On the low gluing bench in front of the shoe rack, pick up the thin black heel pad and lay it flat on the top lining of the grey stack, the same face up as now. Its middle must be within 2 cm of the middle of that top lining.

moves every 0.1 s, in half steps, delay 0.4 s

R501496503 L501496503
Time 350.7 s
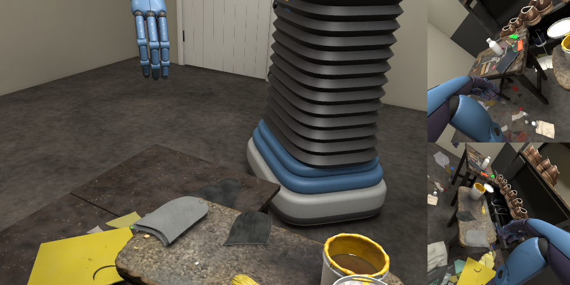C525 R473547439500600500522500402116t515473639i523611642m506611642r489611637e427407539 L612567380500600500478500598116t515527639i523389642m506389642r489388637e693527493

hold
Re490520503
Re485530511
Re485532511
R501496503e487530510
Re487530510
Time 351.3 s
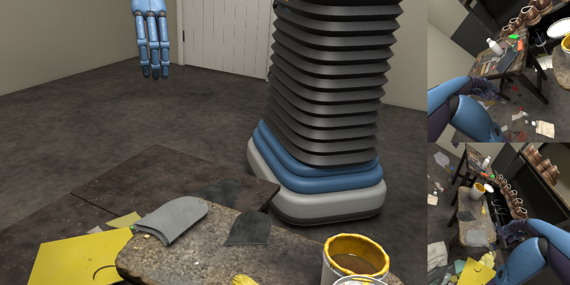C525 R473547439500600500522500402116t515473639i523611642m506611642r489611637e427407539 L612567380500600500478500598116t515527639i523389642m506389642r489388637e693527493

Re487532510
Re487530510
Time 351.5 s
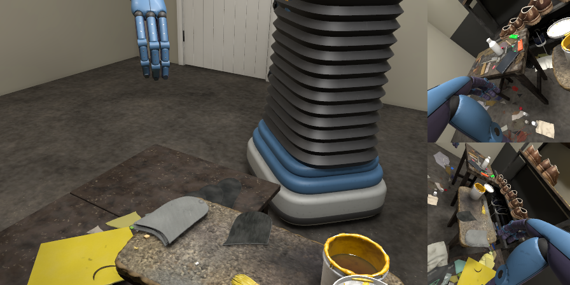C525 R473547439500600500522500402116t515473639i523611642m506611642r489611637e425409541 L612566380500600500478500598116t515527639i523389642m506389642r489388637e693527493

Re487532510
Re487534510
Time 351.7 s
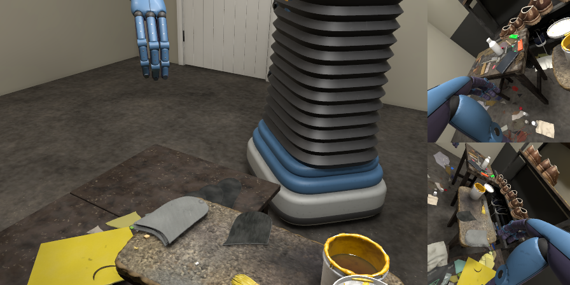C525 R473547439500600500522500402116t515473639i523611642m506611642r489611637e424412543 L612567380500600500478500598116t515527639i523389642m506389642r489388637e693527493

R506500496500496500500t500503501i500497500m500497500r500497500e488536502
R517510485500490500500t500506502i500493500m500493500r500493500
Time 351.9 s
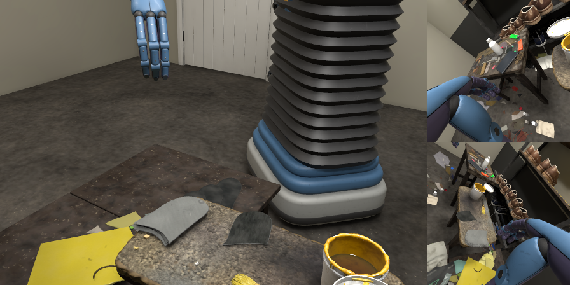C525 R473547439500600500522500402116t515473639i523611642m506611642r489611637e422414545 L612567380500600500478500598116t515527639i523389642m506389642r489388637e693527493

R529526471500482500500t500508502i500491500m500491500r500491500
R541538458500472500500t500509501i500490500m500490500r500490500e489584452
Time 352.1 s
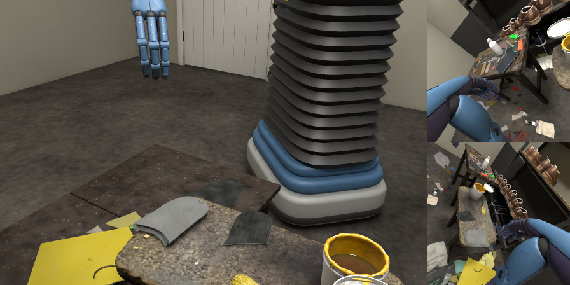C525 R473547439500600500522500402116t515473639i523611642m506611642r489611637e421417547 L612566380500600500478500598116t515527639i523389642m506389642r489388637e693527493

R549546449498466499500i500490500m500490500r500490500
R552548446498464499500t500505500i500495500m500495500r500495500
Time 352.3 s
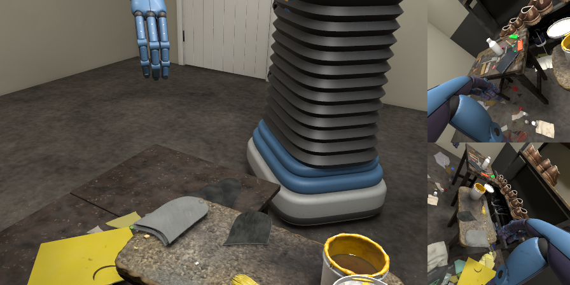C525 R473547439500600500522500402116t515473639i523611642m506611642r489611637e420420548 L612567380500600500478500598116t515527639i523389642m506389642r489388637e693527493

R552548446498464499500t500503503i500496500m500496500r500496500
R553546444498464499500t500505503i500499500m500499500
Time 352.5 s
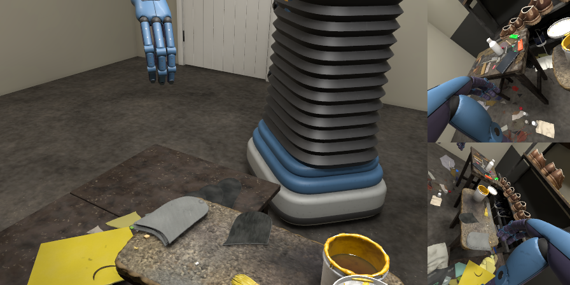C525 R475549436500600500527500404112t515478640i523605642m506606642r489606637e420424544 L612566380500600500478500598116t515527639i523389642m506389642r489388637e693527493

R553546444497464501500t500511502i500494500m500496500
R552546446497464501500t500501500i500499500m500499500
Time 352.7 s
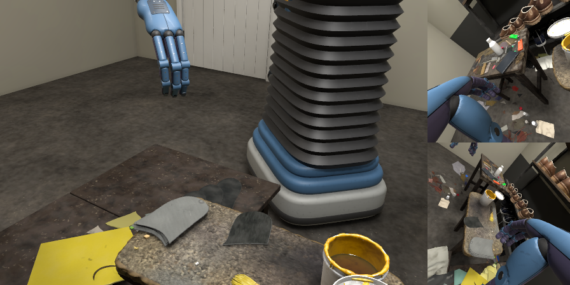C525 R480553431500600501538500407099t515484641i523598642m506599642r490599637e418435540 L612567380500600500478500598116t515527639i523389642m506389642r489388637e693527493

R553546444497464501500t500499498 L502496501
R553546444498464499500t500496497e555646449
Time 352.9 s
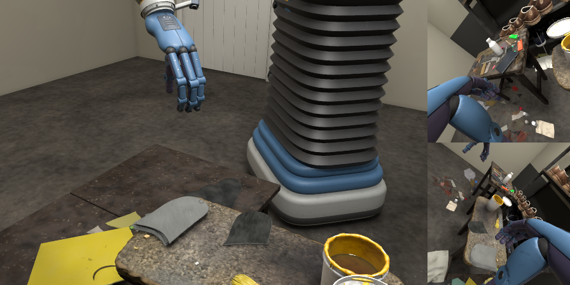C525 R487560424501600501552500415093t515486642i523594642m506595642r490595637e417450536 L612567380500600500478500598116t515527639i523389642m506389642r489388637e693527493

R553548444498464499500i500501500e566634445
R553546444497464501500e574622441
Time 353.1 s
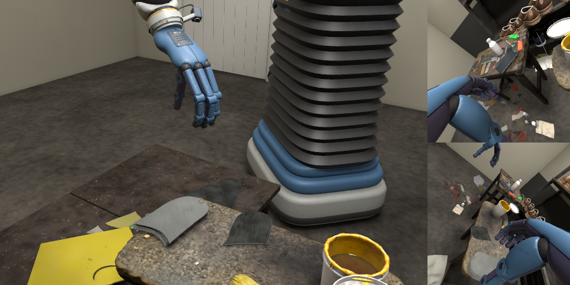C525 R492566418501600500563500422086t515492645i523592642m506593642r490594637e418470535 L612567380500600500478500598116t515527639i523389642m506389642r489388637e693527493

R550548447497464501500
R546548452498464499500
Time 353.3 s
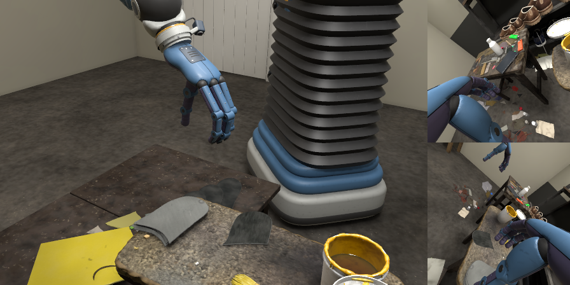C525 R496570414501600500570500429085t515491644i523591642m506593642r490594637e423488531 L612567380500600500478500598116t515527639i523389642m506389642r489388637e693527493

R542548456498466499500
R537550461498468499500
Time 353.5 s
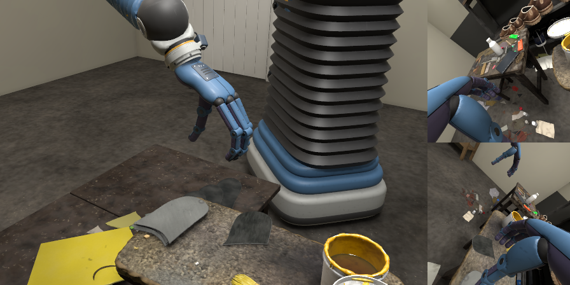C525 R503577406502600500581499441088t515489642i523592642m506593642r490594637e429501525 L612567380500600500478500598116t515527639i523389642m506389642r489388637e693527493

R531554467497476501500
R522558477
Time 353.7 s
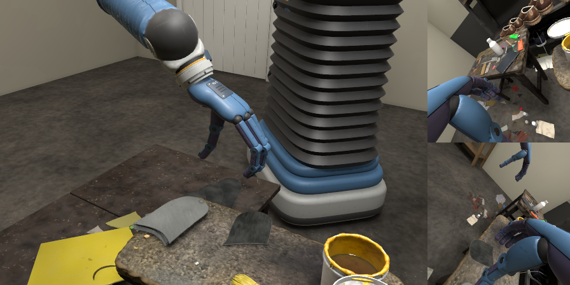C525 R508581402502600500587499450088t515490642i523593642m506593642r490594637e437512519 L612566380500600500478500598116t515527639i523389642m506389642r489388637e693527493

R514552486499498502500
R509542495
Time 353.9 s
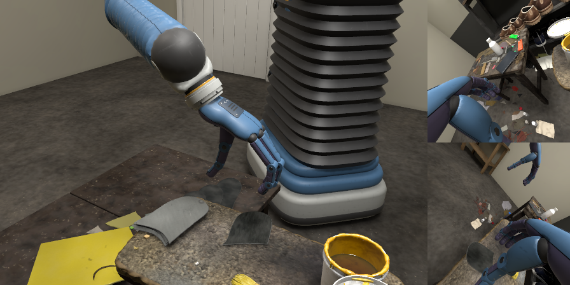C525 R514588395502600500593498465088t515490642i523593642m506593642r490594637e445519513 L612567380500600500478500598116t515527639i523389642m506389642r489388637e693527493

R503526499
hold
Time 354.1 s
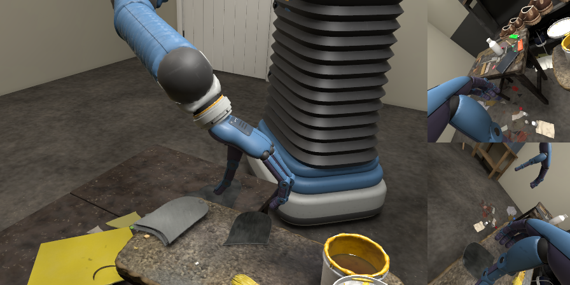C525 R517594392503600500597497474088t515490642i523593642m506593642r490594637e451524508 L612567380500600500478500598116t515527639i523389642m506389642r489388637e693527493

hold
hold
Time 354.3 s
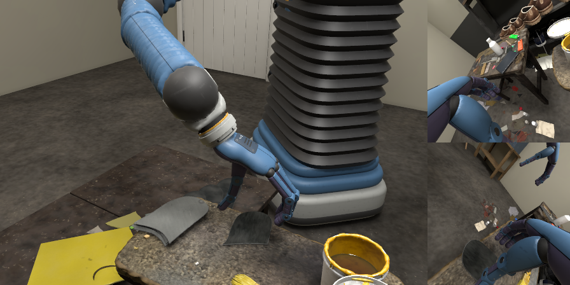C525 R519600390502600500597498475088t515490642i523593642m506593642r490594637e455528507 L612567380500600500478500598116t515527639i523389642m506389642r489388637e693527493

hold
hold
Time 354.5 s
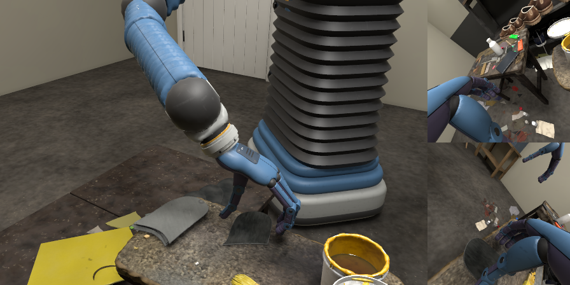C525 R519604390502600500597498475088t515490642i523593642m506593642r490594637e457529506 L612567380500600500478500598116t515527639i523389642m506389642r489388637e693527493

R499492502
hold
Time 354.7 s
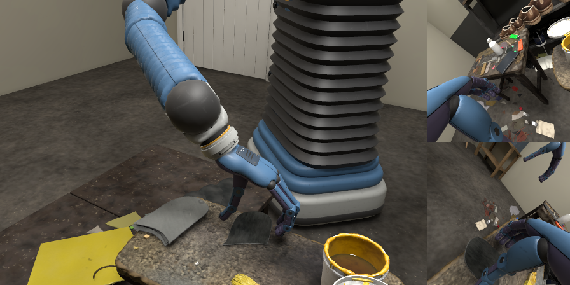C525 R519604390502600499597498475088t515490642i523593642m506593642r490594637e457529506 L612567380500600500478500598116t515527639i523389642m506389642r489388637e693527493

R501492503
hold
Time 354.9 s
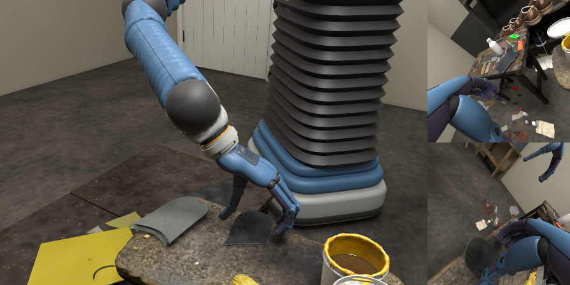C525 R519604390502600499597498475088t515490642i523593642m506593642r490594637e457529506 L612567380500600500478500598116t515527639i523389642m506389642r489388637e693527493

hold
hold
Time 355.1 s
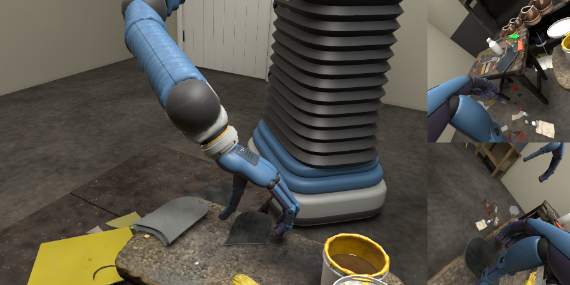C525 R519604390502600499597498475088t515490642i523593642m506593642r490594637e456529506 L612567380500600500478500598116t515527639i523389642m506389642r489388637e693527493

R499498502t500501500i500499500m500499500r500499500
R499504502
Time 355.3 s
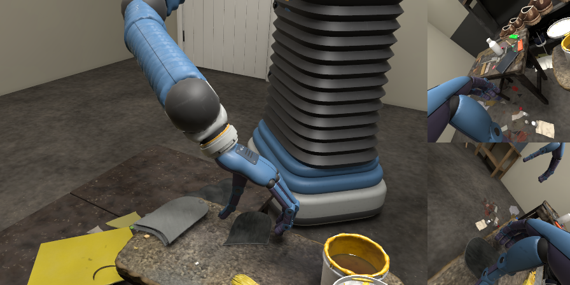C525 R519604390502600499597498475088t515490642i523593642m506593642r490594637e456529506 L612567380500600500478500598116t515527639i523389642m506389642r489388637e693527493

R501506503
R501508503
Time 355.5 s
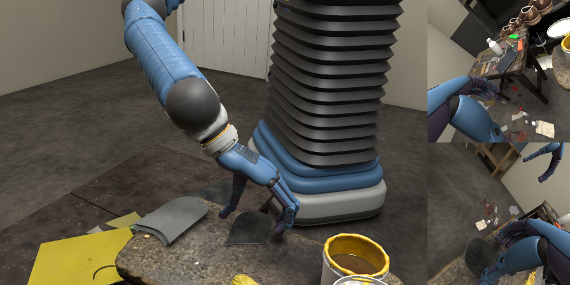C525 R519604390502600499597498475088t515490642i523593642m506593642r490594637e456529506 L612567380500600500478500598116t515527639i523389642m506389642r489388637e693527493

R499506502
R499508502
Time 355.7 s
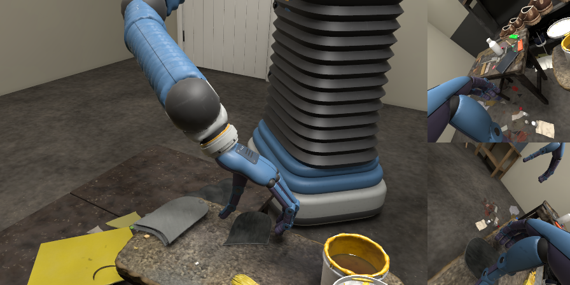C525 R519604390502600499597498475087t515490642i523593642m506593642r490594637e456529507 L612567380500600500478500598116t515527639i523389642m506389642r489388637e693527493

R502506501
R502508501
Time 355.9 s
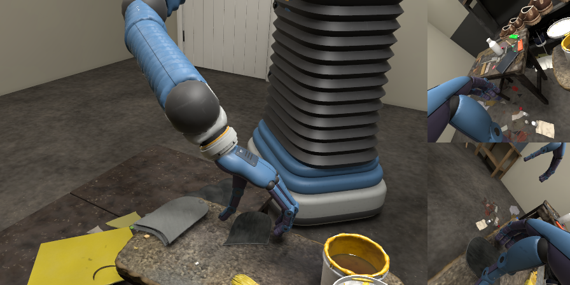C525 R519605390502600499597498475086t515491642i523592642m506592642r490593637e457530507 L612567380500600500478500598116t515527639i523389642m506389642r489388637e693527493

R502506501
R501496503
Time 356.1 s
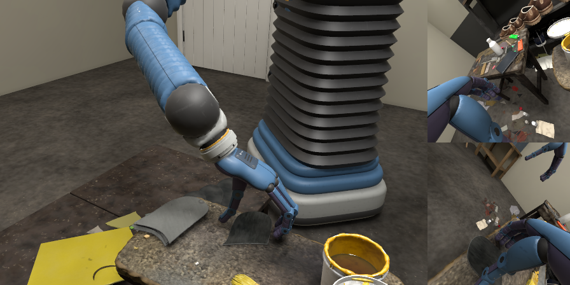C525 R519606390502600499597498475086t515491642i523592642m506592642r490593637e457530507 L612567380500600500478500598116t515527639i523389642m506389642r489388637e693527493

hold
Rt500501500
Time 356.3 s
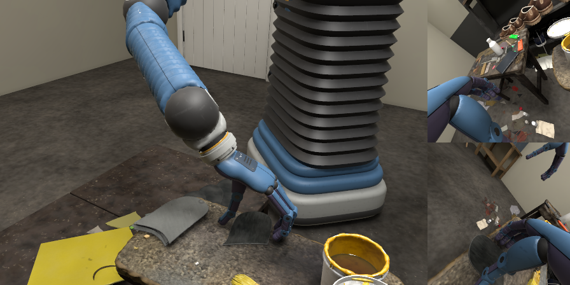C525 R519608390502600499597498475086t515491642i523592642m506592642r490593637e457531507 L612567380500600500478500598116t515527639i523389642m506389642r489388637e693527493

hold
hold
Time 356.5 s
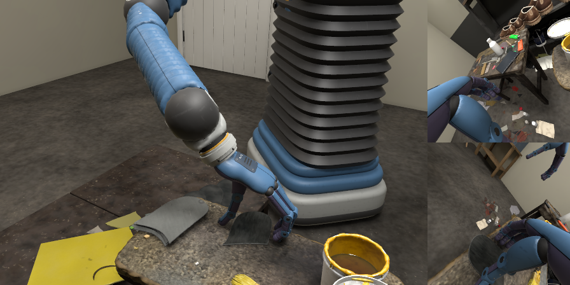C525 R519608390502600499597498475086t515490641i523592642m506592642r490593637e458531507 L612566380500600500478500598116t515527639i523389642m506389642r489388637e693526493

hold
Rt500503500i500498500m500498500r500498500
